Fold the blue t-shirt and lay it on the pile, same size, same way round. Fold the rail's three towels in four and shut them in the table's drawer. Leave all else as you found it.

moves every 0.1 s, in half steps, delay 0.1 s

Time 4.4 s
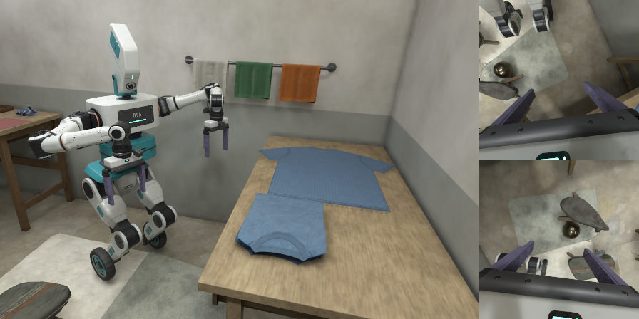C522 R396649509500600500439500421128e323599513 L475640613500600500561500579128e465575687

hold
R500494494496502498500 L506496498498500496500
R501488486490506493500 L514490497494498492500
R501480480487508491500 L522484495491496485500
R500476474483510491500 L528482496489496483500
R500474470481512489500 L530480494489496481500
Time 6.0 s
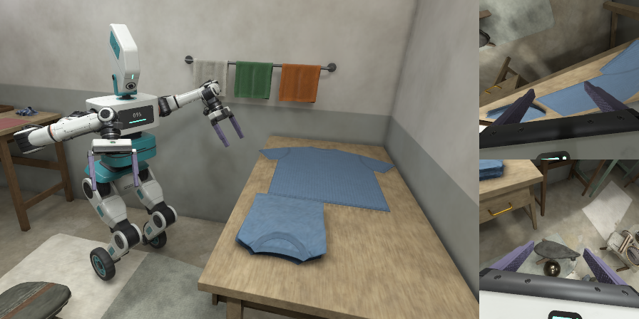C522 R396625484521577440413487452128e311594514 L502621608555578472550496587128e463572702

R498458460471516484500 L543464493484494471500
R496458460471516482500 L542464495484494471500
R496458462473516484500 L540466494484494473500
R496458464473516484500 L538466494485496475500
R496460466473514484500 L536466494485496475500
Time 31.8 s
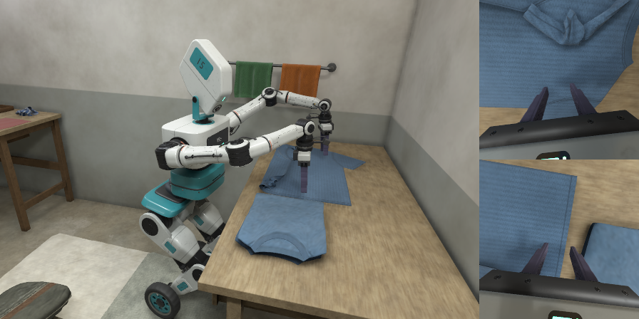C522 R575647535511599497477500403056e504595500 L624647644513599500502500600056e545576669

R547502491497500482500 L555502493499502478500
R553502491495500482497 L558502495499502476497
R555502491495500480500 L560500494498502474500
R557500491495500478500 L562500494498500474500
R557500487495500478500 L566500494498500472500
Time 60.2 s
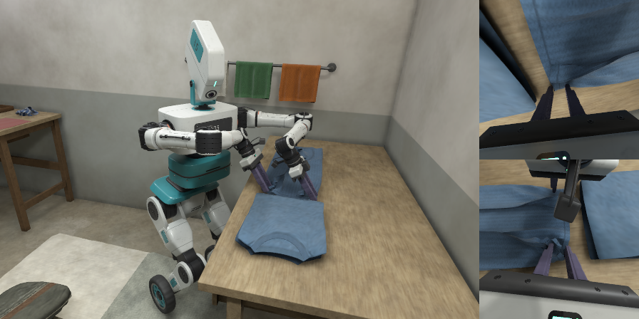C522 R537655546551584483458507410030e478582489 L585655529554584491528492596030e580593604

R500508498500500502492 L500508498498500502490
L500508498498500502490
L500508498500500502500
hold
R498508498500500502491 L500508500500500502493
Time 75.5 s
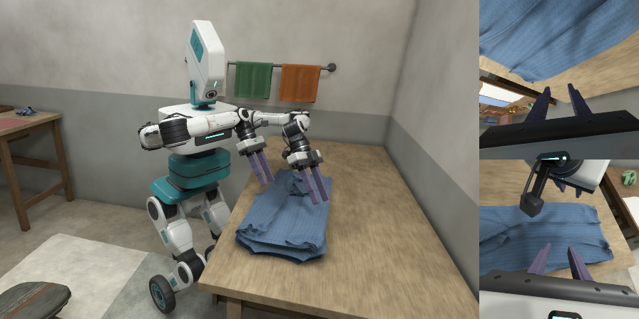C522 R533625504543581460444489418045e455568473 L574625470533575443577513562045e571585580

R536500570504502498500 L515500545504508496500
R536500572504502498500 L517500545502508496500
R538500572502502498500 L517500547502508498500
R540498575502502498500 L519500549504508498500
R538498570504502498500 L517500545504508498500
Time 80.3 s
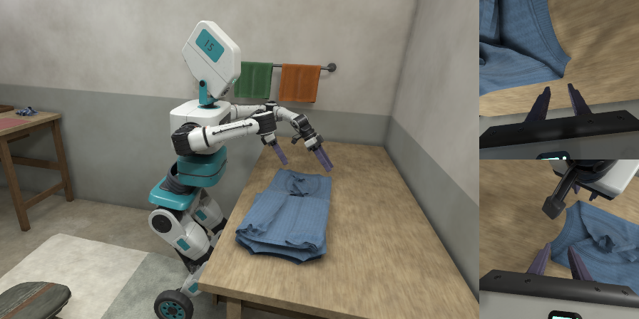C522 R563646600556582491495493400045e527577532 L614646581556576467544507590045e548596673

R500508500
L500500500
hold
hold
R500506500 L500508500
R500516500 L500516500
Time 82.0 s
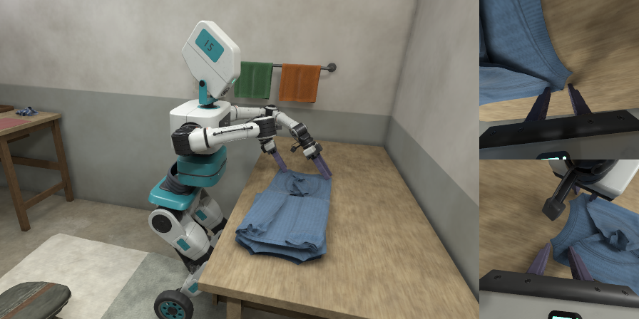C522 R564655600556582491495493400040e528581534 L614655581555576466544508589045e547600673

R498506496 L498506498
R498506496502500502493 L500506498502500500492
L498506498
R500508498500500500493 L498506498500500500493
R498508496 L498506498
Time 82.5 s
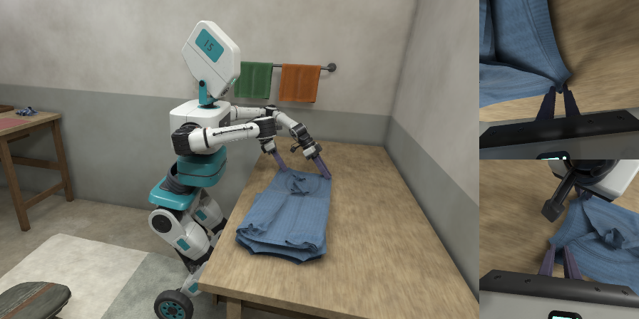C522 R564655599556582491494493400019e528581532 L614655580556576467544507589019e548600672

R498508496500500502495 L498508498502500502495
R498508494 L498508496
L498508494
R498508496
R498508494 L498506496
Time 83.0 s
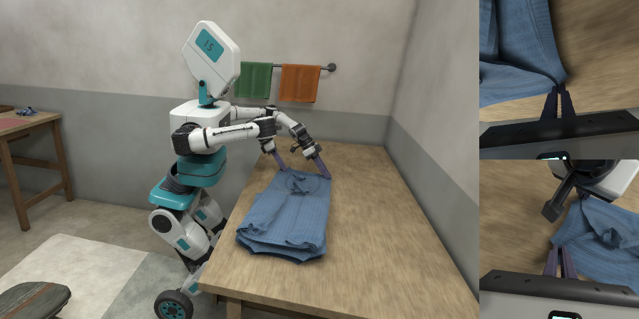C522 R564655598557582491494493400008e528581532 L613655579556576467544507590008e548600671

hold
hold
R500508496500500502495 L498508498
hold
hold
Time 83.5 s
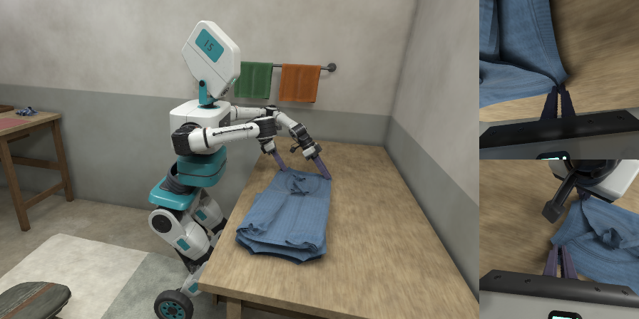C522 R564655598557582491494493400008e528581531 L613655579556576467544507590008e548600671

hold
hold
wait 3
R496486496502502506500 L496486496498502502500
R492462492502502508500 L494462492498502504500
R493444490502502508500 L495446490498500504500
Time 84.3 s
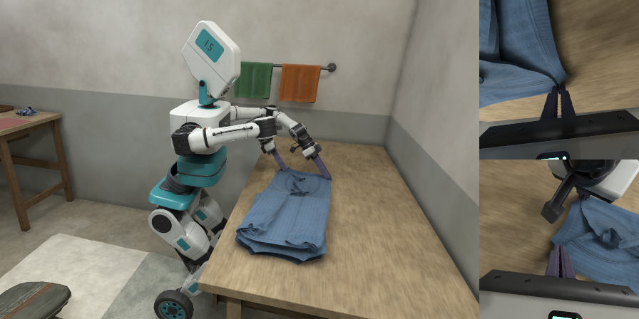C522 R563654597555583491494493400003e528580530 L613654578555576466544507589008e548600671

R491442487502504506500 L493444486
R491442483502504506500 L493446486498500502500
R489442481502502506500 L491446483496500504500
R487442481502502508500 L489444479
R489446481 L491448479498500502500
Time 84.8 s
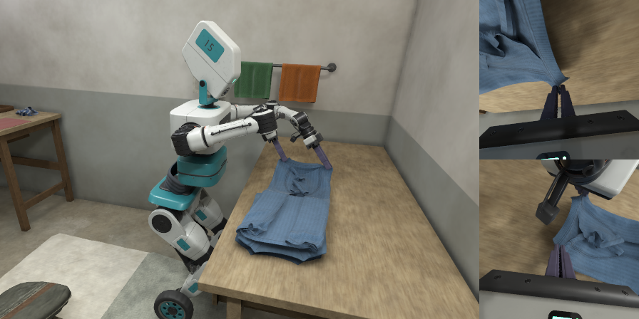C522 R560636593549587492492495400003e526571523 L610638574553577464544511589008e549592668

R493468488500502504500 L495468488
hold
R500500500
hold
R500500500
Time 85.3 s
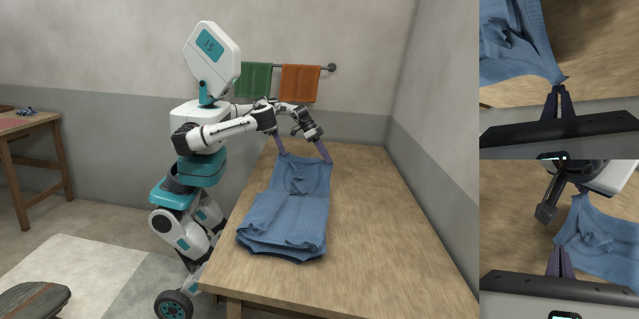C522 R559631591546588491491495401003e525569522 L609632572552577464544512589008e550590667

hold
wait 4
R493472490502502502500 L495474490500502502500
R487444475504504506500 L489446477
R482432467506504506500e490480463 L484432469500502502500
R482432463506504506500 L482434465500502502500
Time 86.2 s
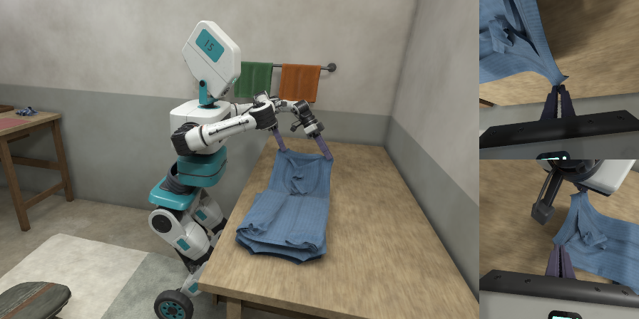C522 R557623587544589492489496401003e524566519 L608624569551577463545513588008e550587665

R480432459504504506500e476462461 L482434463498502502500
R479432455504504506500e466450458 L480434461498502502500
R477434453504504506500e465452456 L480436459500502502500
R477438451504504506500e461454456 L479440455500502502500
R477444451504504506500e463464456 L479446453498502502500
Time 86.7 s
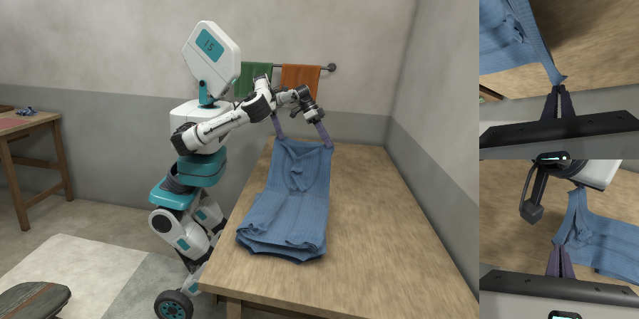C522 R551604575539592495486500401003e517556507 L602606558549578462546514588008e551577654

R477448451504504506500e469478456 L479450453498502502500
R477454449504504504500e461474456 L479454453
R475458444502504502500e455474453 L477458451500500502500
R473460442502504502500e461486454 L475460448498500502500
R474462440502504502500e455486451 L475464446
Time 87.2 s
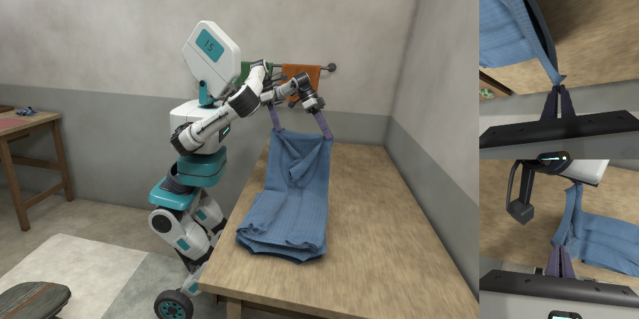C522 R545591560536593497483503402003e506548494 L596593544546579460547516587008e549569641

R474466438502504502500e447484451 L475466442498500500500
R472468436502504500500e449492449 L474466440498500502500
R470470432502504500500e451500449 L472470438
R470472430502504502500e441498450 L472474436498502500500
R470476428502504502500e441504450 L470476434498502500500
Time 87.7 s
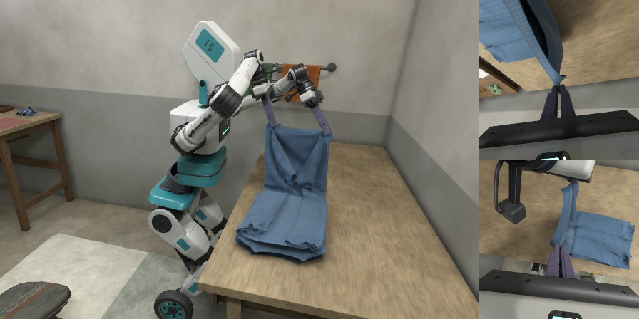C522 R537582543535594498479506402003e492546479 L589584528545579459547518587008e544562624

R470480432502504500500e447510455 L472478438498500502500
R481490457e465506474 L482488461
R495496488500502502500
R502500502
hold
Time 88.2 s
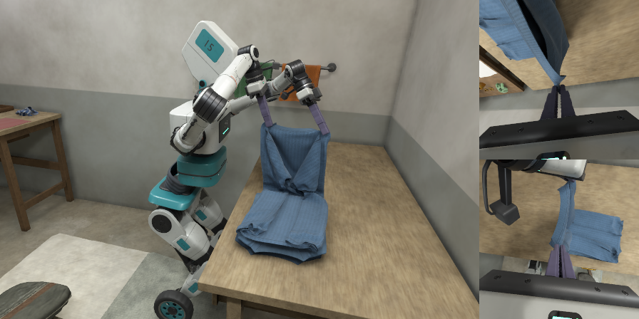C522 R532578531535594498477507403003e481547470 L584581518544579459547519586008e538559612

L500500498
hold
hold
hold
hold
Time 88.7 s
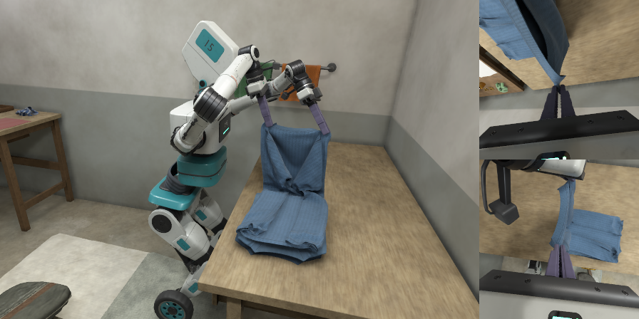C522 R532578531535594498477507403003e481547470 L584581518544579458547519586008e538559612

hold
hold
hold
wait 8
R500498502
B500500499
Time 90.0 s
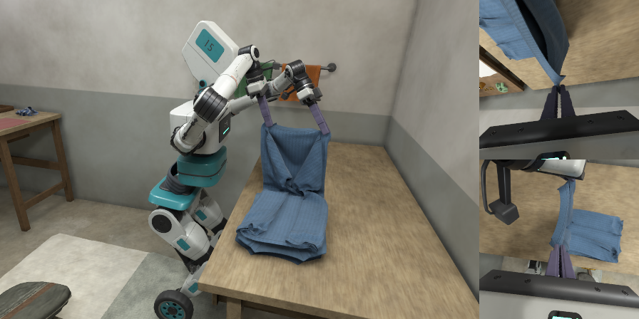C522 R532578531535594498477507403003e481547470 L584581518544579458547519586008e538559612

L502500502 B500500498
R502500500 L502500504 B500500497
R502500502500498500500 L502500504500498500500 B500500495
R502500504 L504500506 B500500494
R504500504 L504500506 B500500494
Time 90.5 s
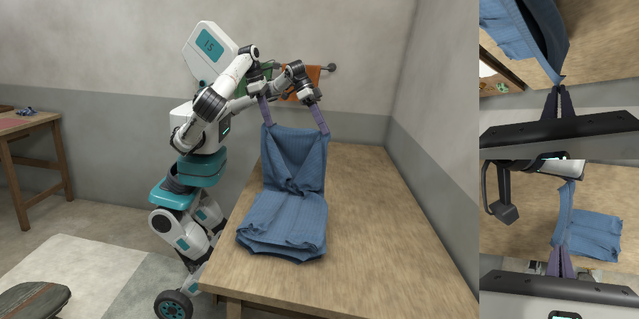C522 R532578531535594498476507403003e480547470 L584581517544579458547519586008e539559612

R506500506500498500500 L505500510500498500500 B500500493
R506500508500496500500 L507500512500496500500 B500500492
R504500508 L507498514 B500500491
R505500510500496500500 L507498516500498500500 B500500490
R507500510 L509500517500496500500 B500500489
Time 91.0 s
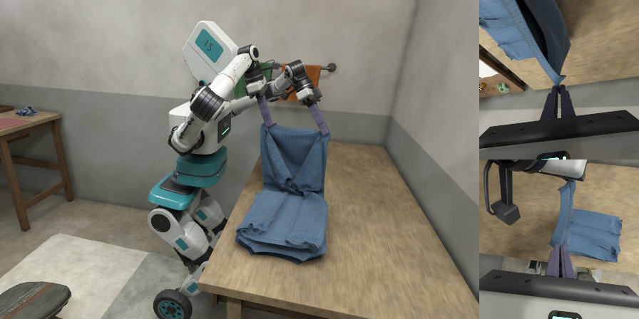C522 R532578530535594498476507403003e478547471 L583581516544579458548519586008e541559611

R507500510502496500500 L511502519500496500500 B500500488
R507500512502496500500 L511500521500496500500 B500500487
R509500515500496500500 L511500523500494500500 B500500486
R509500515500494500500 L513500525500494500500 B500500485
R511500515500494500500 L513500525500494500500 B500500485
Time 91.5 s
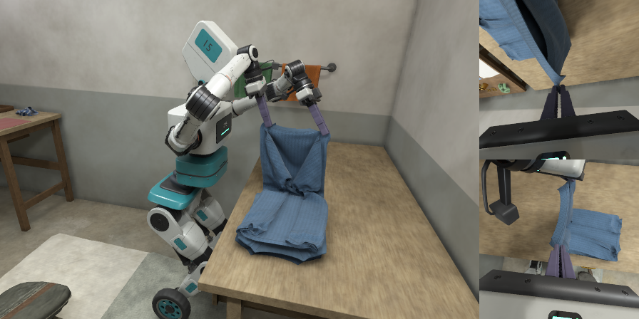C522 R531578530535594498475507403003e475546471 L583581515544579458548519586008e544559611

R511500517500494500500 L514500527500494500500 B500500484
R511500519500494500500 L516500529500494500500 B500500483
R513498519500494500500 L516500531500494500500 B500500482
R513500519500494500500 L516500531500494500500 B500500482
R513500521500492500500e509492513 L518500533500492500500 B500500481
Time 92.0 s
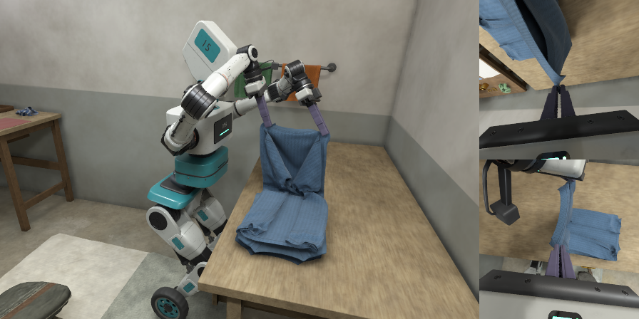C522 R531578529535594498475507404003e471546473 L582581514544579457549519585008e549559611

R515498521500492500500 L518500535502492500500 B500500480
R515498521500492500500 L518500535502492500500 B500500480
R515500521500492498500 L520500537500492502500 B500500479
R517500523500492498500 L520500537500492500500 B500500478
R517500525500492500500 L520498539500492500500 B500500478
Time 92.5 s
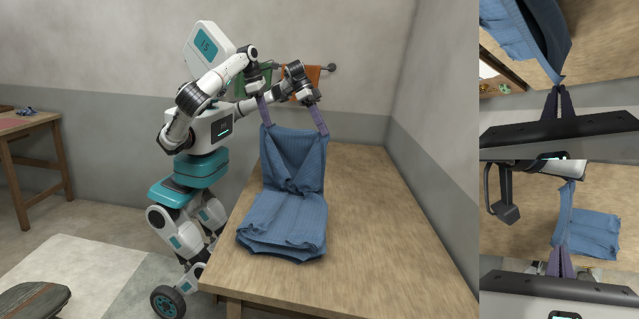C522 R531578529535594497475507404003e467544474 L582581514543579457549519585008e553559611

R517500525502492500500 L522498541500492500500 B500500478
R517500525502490500500 L522500541500492500500 B500500477
R517500525500490500500 L522500541500490500500 B500500477
R516500527500490500500 L522500541500490500500 B500500477
R518500527500490500500 L523500543500490500500 B500500476
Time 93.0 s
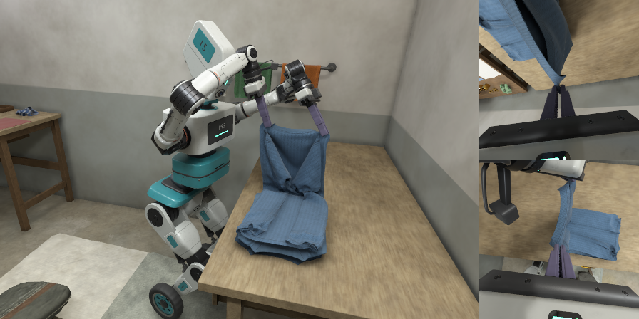C522 R531578529535594498474507404003e463544477 L582581514543579457549519585008e559560610

R518500527500492500500 L523500543500490500500 B500500476
R518500527500492500500 L523500543500490500500 B500500476
R518500527500490500500e515494517 L523500545502490500500 B500500476
R518500527500490500500 L523500545502490500500 B500500475
R518498527500490500500 L523500545500490500500 B500500475
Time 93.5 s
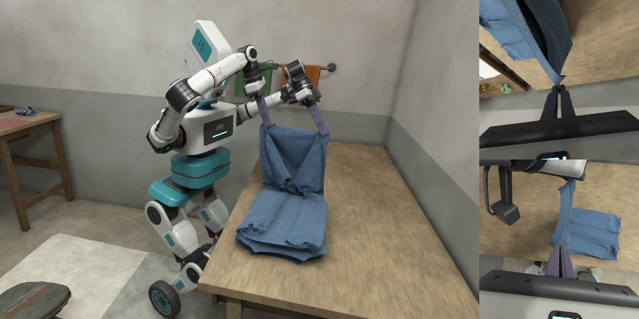C522 R531578529535594497474507404003e458543482 L582581514543579457549519585008e565561609

R520498527500490498500 L525500546500490500500 B500500475
R520500529500490500500 L525500548500490500500 B500500475
R518500527500490500500 L523500547500490500500 B500500476
R518500529500490500500 L525500548500490502500 B500500476
R518500529500490500500 L525500546502490502500 B500500476
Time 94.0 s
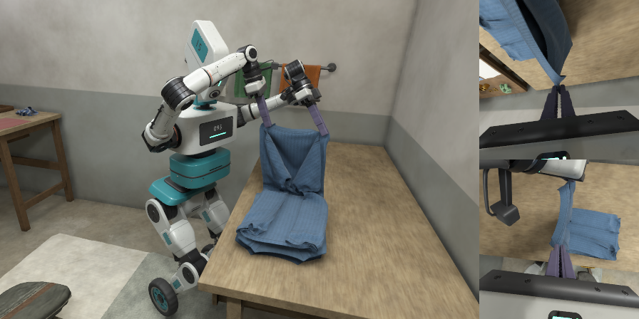C522 R531578529535594497474507404003e454543486 L582581514544579457549519585008e570562608

R518500527500490500500 L523500545502490500500 B500500476
R518500527502490500500 L521500545500490500500 B500500476
R518500527502490500500 L523500545500490500500 B500500476
R518500527500490500500 L523500543500490500500 B500500476
R518500527500490498500 L523500543500490500500 B500500477
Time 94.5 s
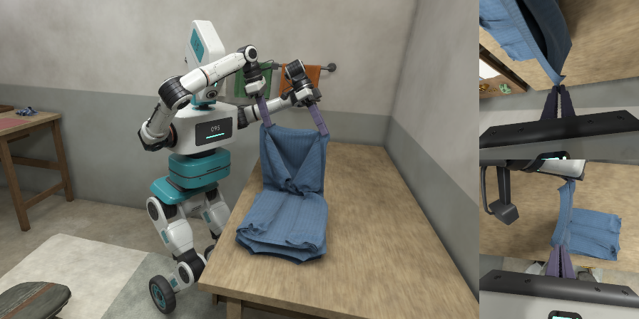C522 R531578529535594498475507404003e452543489 L582581514543580457549519585008e574563606

R518500527500490498500 L523498545500490500500 B500500478
R518500527500490500500 L523500543500490500500 B500500478
R516500527500492500500 L522500541500490500500 B500500478
R517500525500492500500 L522500541502492500500 B500500478
R517498525500490500500e515494519 L522500541502492500500 B500500479
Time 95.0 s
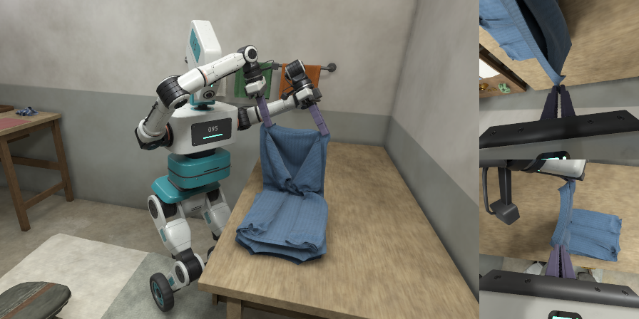C522 R531578530535594498475507403003e449543493 L583581515544579457548519585008e577565604

R517498525500492500500 L522500541500490500500 B500500480
R517500525500492500500 L520500539500490500500 B500500481
R515500523500492500500 L520500537500492500500 B500500481
R515500521500492500500 L520500537500492500500 B500500482
R515500521500492500500 L518500537500492500500e502500530 B500500483
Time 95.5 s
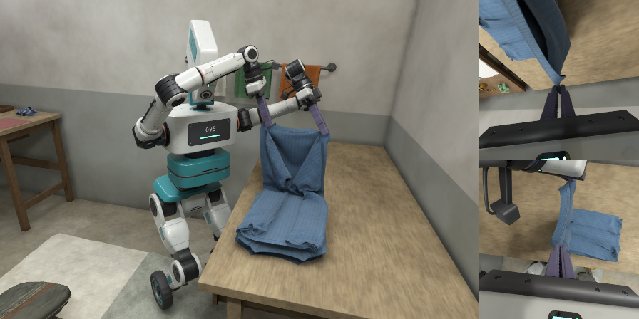C522 R531578530535594498476507403003e447543498 L583581516544579458548519586008e581567602

R515500523500492500500 L516500535500492500500 B500500484
R513500521500492500500 L516500531500494500500 B500500484
R511500519500494500500 L516500529502494500500 B500500485
R511500517500494500500 L516500529502492500500 B500500486
R511500517500494500500 L514500529500494500500 B500500486
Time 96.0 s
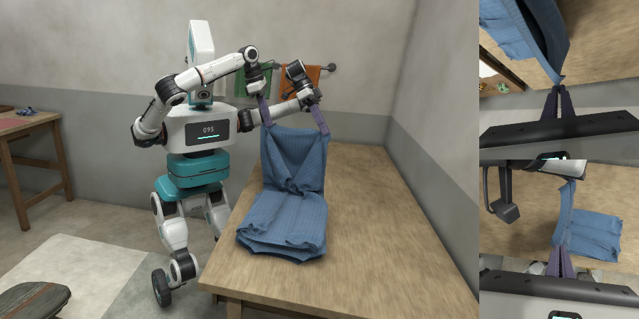C522 R532578531535594498476507403003e446543502 L584581517544580458547519586008e583568601

R511500517500494500500 L512500527500494500500 B500500487
R511498515500494498500 L512500527500494500500 B500500489
R509500515 L513500525500494500500 B500500490
R509500515502496500500 L513500523500496500500 B500500490
R507500512 L509500519500496500500 B500500491
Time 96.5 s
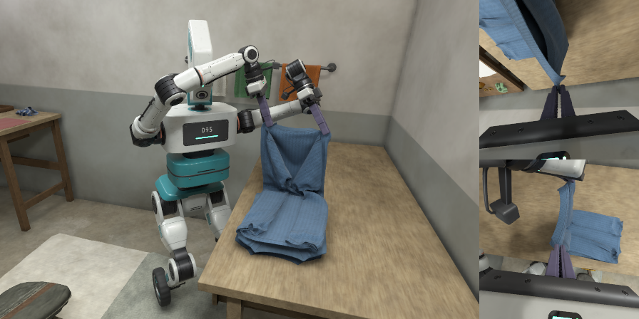C522 R532578531535594498477507403003e445543505 L584581518544580459546519587008e584570600

R505500510500496500500 L509500517500496500500 B500500492
R505500510500496500500 L509500517500496500500 B500500493
R507500510500496500500 L507500516500496500500 B500500494
R506500508 L507500514 B500500496
R504500506500498500500 L505500512500498500500 B500500497
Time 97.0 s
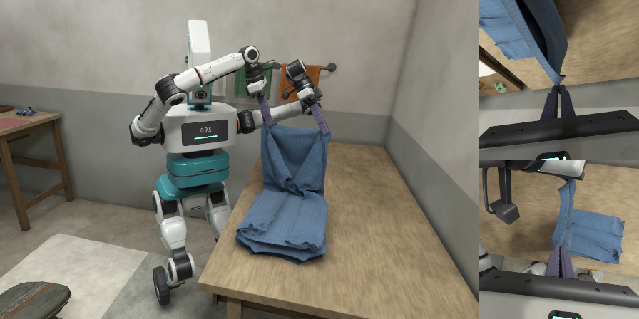C522 R533578532535594499478507403003e445544506 L585581519545579459546519587008e585571600

R504500506 L504500508 B500500497
R504500504500498500500 L504498506500498500500
L504498506
R500500502 L504500504
R502500504 L502500504
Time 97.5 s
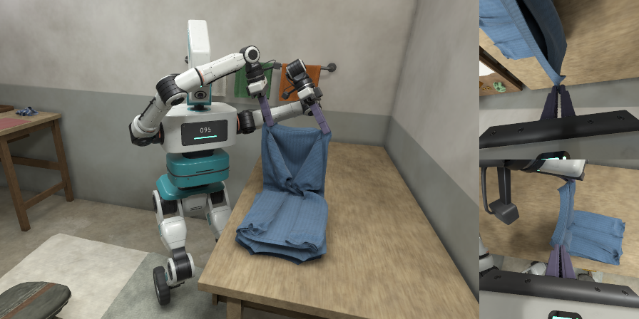C522 R533578533535594499479507403003e445544507 L585581520545579459545519587008e585571600

R502500502500498502500
L500500500
R498498500500500500500
hold
hold
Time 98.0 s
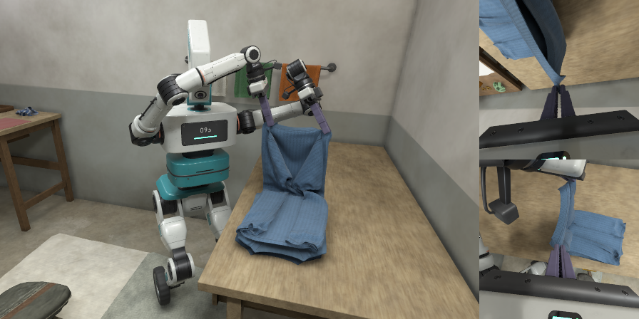C522 R533578533535594499480507402003e446544508 L586581521545579459545519587008e586572601

hold
hold
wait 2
R490500467504504496500 L488500467504502496500e491476475
R478502435506506494500 L478502435508502492500e481454449
R473504420508506492500 L473502420511502491500e474446440
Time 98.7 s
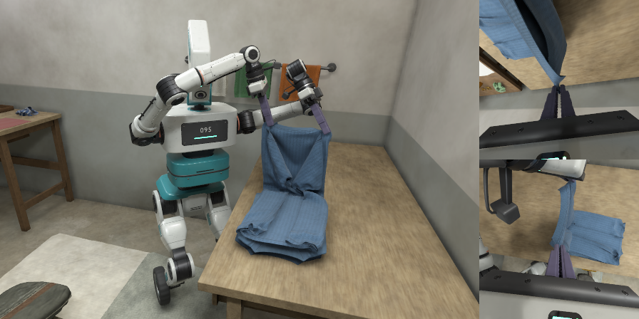C522 R533578531536593499478508403003e444544505 L585581518545580460546518587008e585570599

R476504424508506492500 L476502424510502493500e467444444
R478506429506508494500 L480502429508502492500e463446448
R478506429506508494500 L480504429509502490500e461458444
R480508431506508492500 L480504431508504492500e464472436
R482510431506508492500 L482506431508504492500
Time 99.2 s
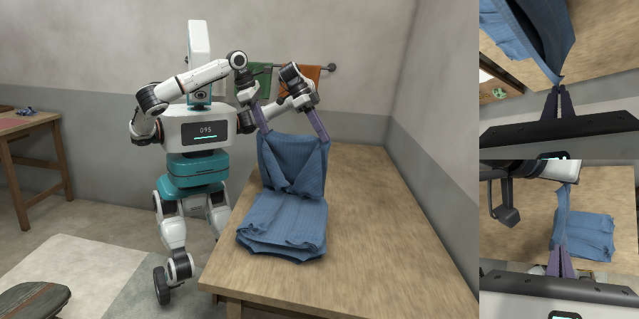C522 R526579510542591504473517405003e431550491 L579582497551579468548505588008e575555582

R482516433506506492500 L484514433509502490500
R484524431507506490500 L484522433509502488500
R484534431507506488500 L484534433509504490500
R484544431509508488500 L486544433509504490500
R486552433507508490500 L488552435509504490500
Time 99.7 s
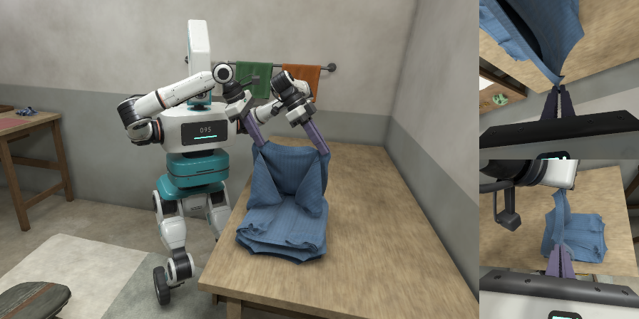C522 R521587489552585507469527409003e417563479 L573588477558578474550491586008e563554559

R486558439507506490500 L488556439509504488500
R487558445507506490500 L487558445509504488500
R489558451507508490500 L489556451509502490500
R491556457507508490500 L493554457508502492500
R492556461504506492500 L494556462508504492500
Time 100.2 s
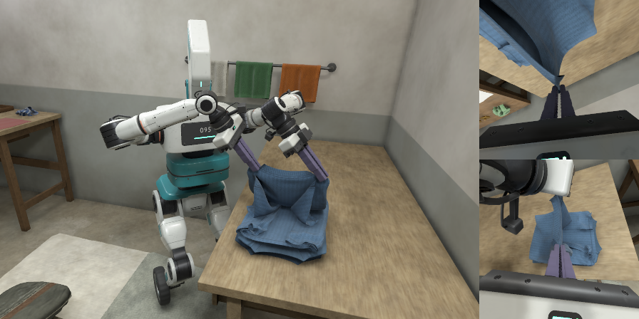C522 R518601474559580509466535413003e408574473 L570602462564574480550480584008e554560546

R492558463502506492500e470536492 L494556464507504490500
R494560466502506492500e470536494 L494558466507504490500
R494562468504506492500e476540495 L494558468508502492500
R496564470504506494500 L496560470508502492500
R496564472504506494500 L498562474508504492500
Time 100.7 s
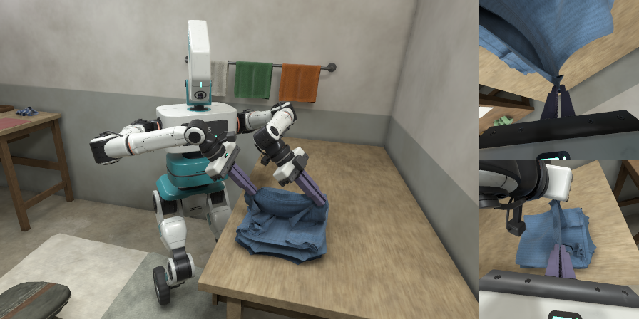C522 R516617464566575508464541416003e400586471 L569618453569571484550469581008e544570535

R497566478504506492500 L499564476508504492500
R499568482504506492500 L499566480508502492500
R499566486502506494500 L499564484508502492500
R500540492 L500538492504502494500
R500512498 L500512498
